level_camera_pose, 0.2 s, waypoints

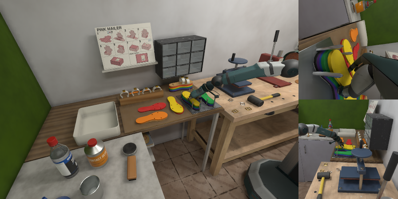R 297 620 936, -13 84 53, -97 0 -23, 29, tips 15 16 125, 15 75 125, 6 45 63. Base. Camera 1581, -3 54 84, 100 6 0
R574655484487584553403500477029t500500500i500500500m500500500 B500500500

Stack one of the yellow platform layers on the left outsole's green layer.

R574655484487584553403500477044t500488500i500514500m500499505
